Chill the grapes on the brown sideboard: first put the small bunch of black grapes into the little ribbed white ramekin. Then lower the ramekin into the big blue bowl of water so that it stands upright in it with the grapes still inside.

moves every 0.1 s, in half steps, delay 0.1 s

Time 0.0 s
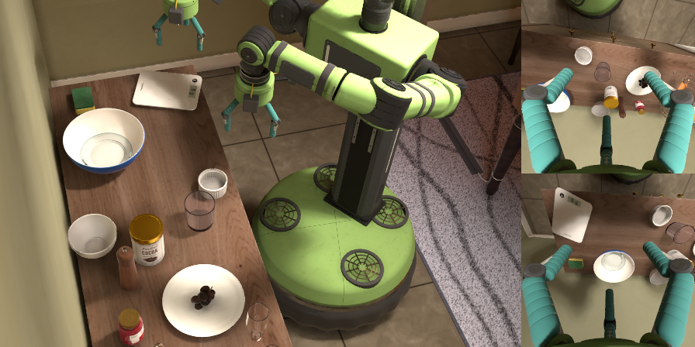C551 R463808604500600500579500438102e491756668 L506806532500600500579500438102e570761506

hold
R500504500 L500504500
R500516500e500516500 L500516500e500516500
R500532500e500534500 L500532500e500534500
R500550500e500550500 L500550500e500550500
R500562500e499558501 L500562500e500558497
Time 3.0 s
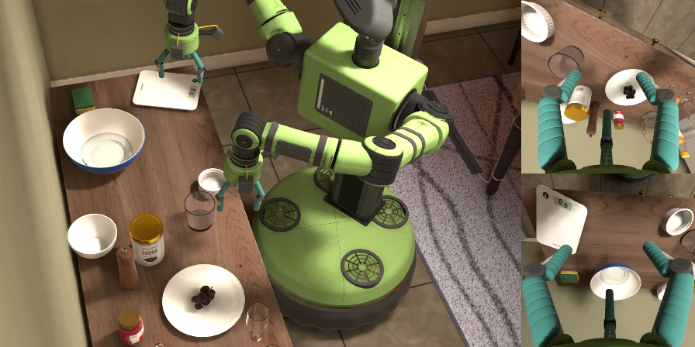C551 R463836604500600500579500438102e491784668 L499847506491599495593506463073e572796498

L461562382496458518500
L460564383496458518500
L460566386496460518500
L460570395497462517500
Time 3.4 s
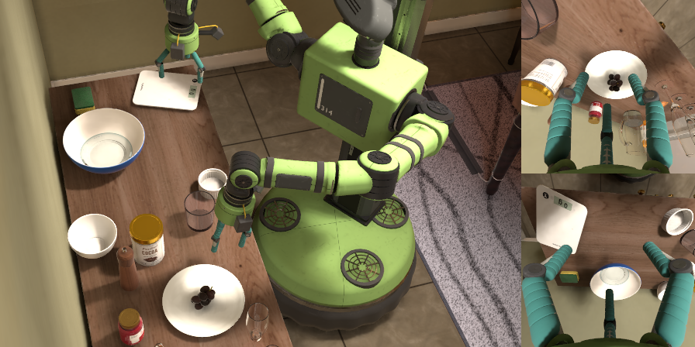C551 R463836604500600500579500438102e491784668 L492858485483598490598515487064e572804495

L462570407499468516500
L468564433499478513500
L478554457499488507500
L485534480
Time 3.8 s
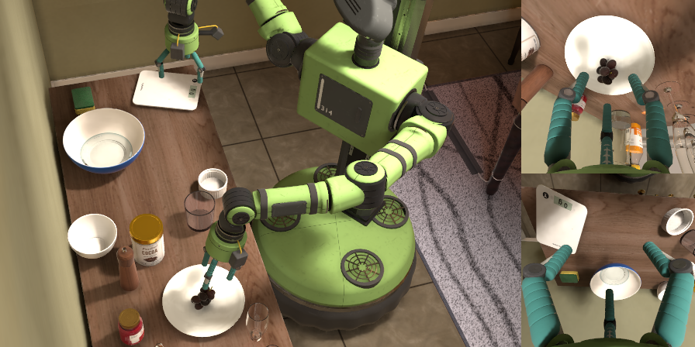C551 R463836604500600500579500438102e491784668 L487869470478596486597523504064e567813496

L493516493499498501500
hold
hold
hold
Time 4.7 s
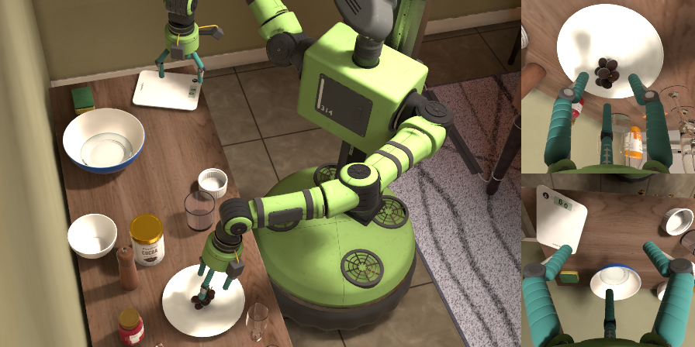C551 R463836604500600500579500438102e491784668 L485875468477596485597524505064e565818498

L491534494500498500490
L493528496
L496520496
L497512497
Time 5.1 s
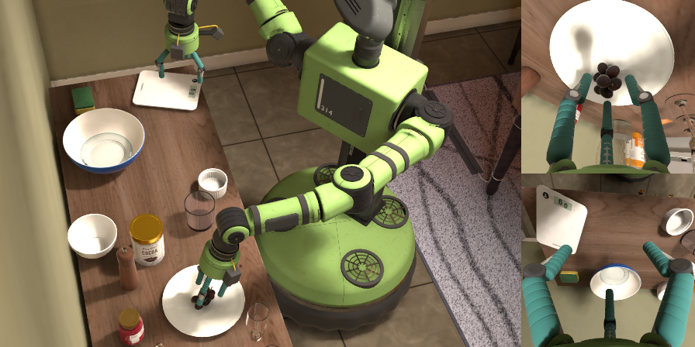C551 R463836604500600500579500438102e491784668 L483881467477596485597524506054e562822500

hold
hold
L500500500500500500485
hold
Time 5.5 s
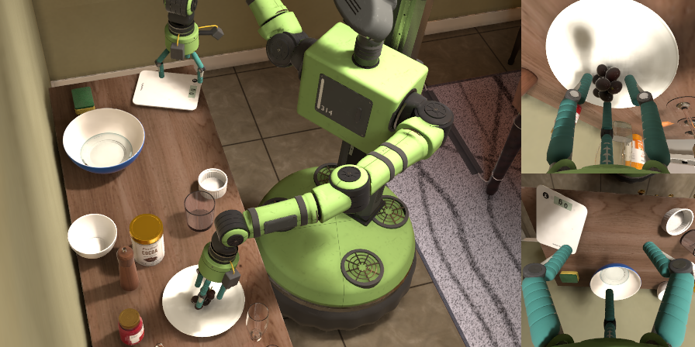C551 R463836604500600500579500438102e491784668 L483882467477596485597524506054e561823501

hold
hold
hold
L500500500500500500496
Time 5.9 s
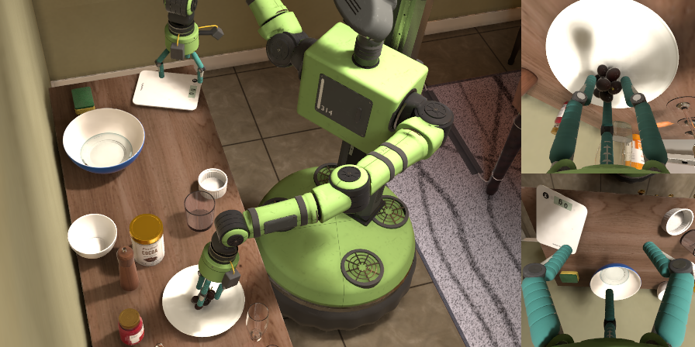C551 R463836604500600500579500438102e491784668 L483883467477596485597524506042e561823501

hold
hold
L502482507
L502464518
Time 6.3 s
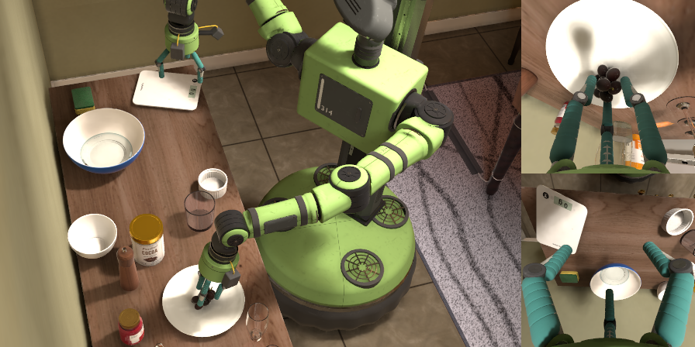C551 R463836604500600500579500438102e491784668 L483882467477596485597524506041e561823501

L505444544501498499500
L504436571506496497500
L503436598507490496500e510442498
L501442615510488493500e499444513
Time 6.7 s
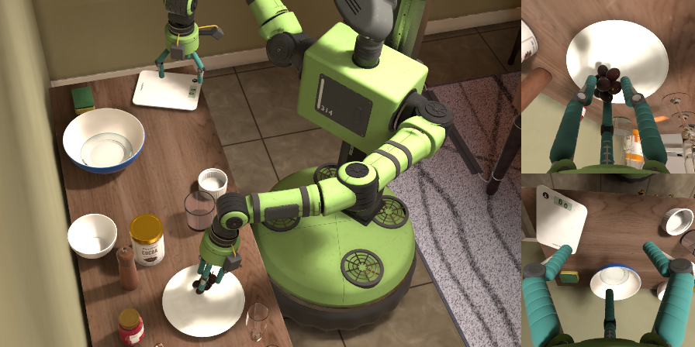C551 R463836604500600500579500438102e491784668 L483874475478597486597523508041e564818498

L501448623510486493500
L501452626511486491500
L502452627511484491500
L502454627511484491500
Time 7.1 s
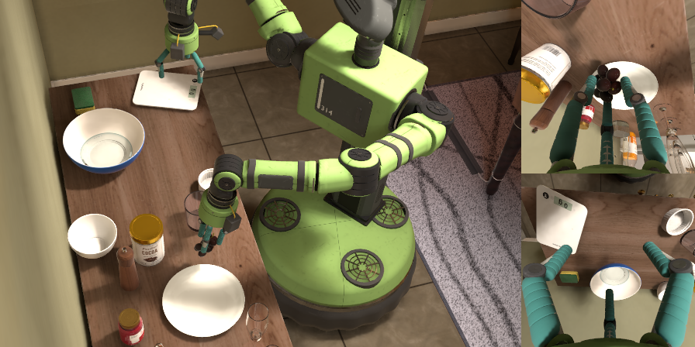C551 R463836604500600500579500438102e491784668 L483865495483598490597519517041e564808501

L502456630511484491500
L504462629510486493500
L507476631508486491500
L508490633508486491500
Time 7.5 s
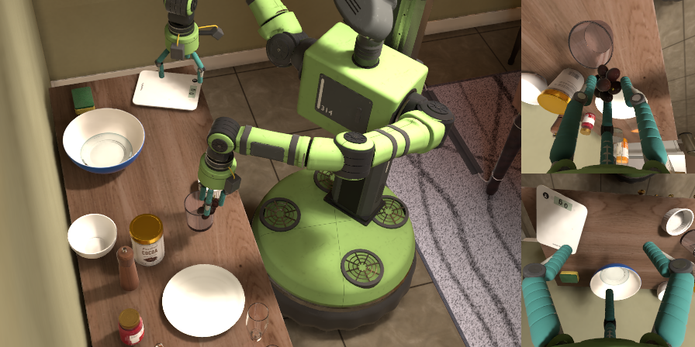C551 R463836604500600500579500438102e491784668 L484857518488599494595513527041e560803507

L505506633508484491500
L504520631510484490500
L504538620508486491500
L503550603507488493500
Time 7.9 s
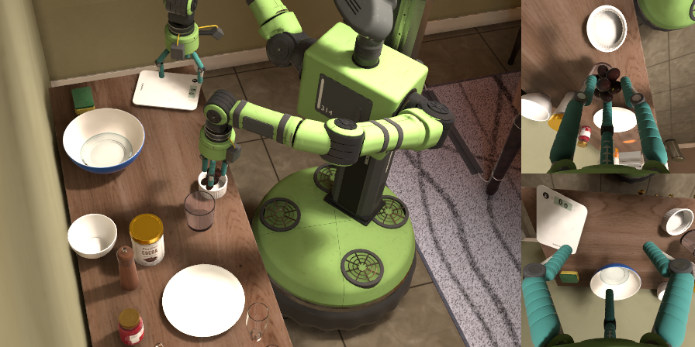C551 R463836604500600500579500438102e491784668 L485858540494600498593506536041e554801516

L503554572506492497500
L502548541
L502532518
L500516506
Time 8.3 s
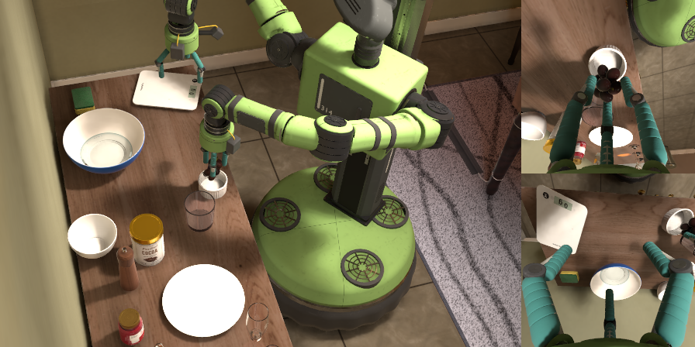C551 R463836604500600500579500438102e491784668 L485867552496600501591503541041e550805521

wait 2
L500500500
hold
L500508500
L500522500500500497500
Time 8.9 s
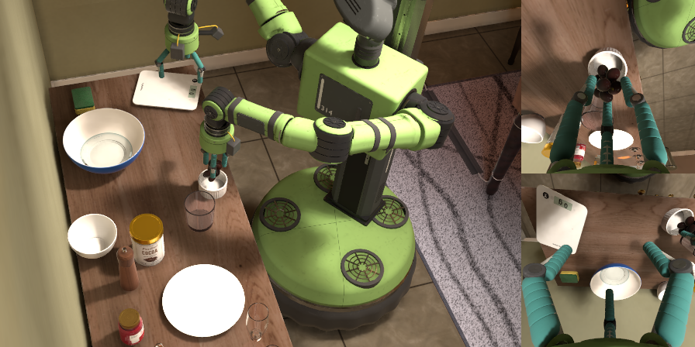C551 R463836604500600500579500438102e491784668 L485868552496600501591503541041e550806521

L500538500
L500550500
L501550499
L501544499
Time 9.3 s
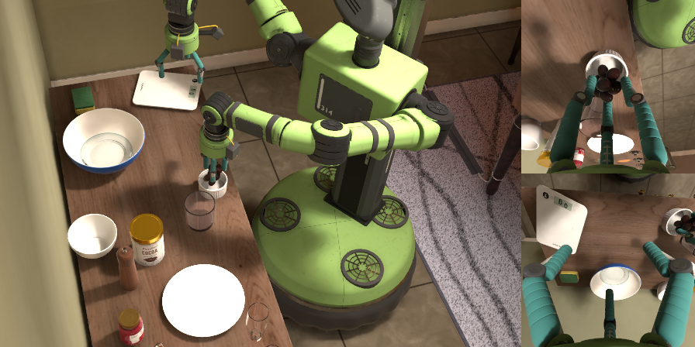C551 R463836604500600500579500438102e491784668 L485874553497600501591502541041e549809521

L501530499
hold
hold
hold
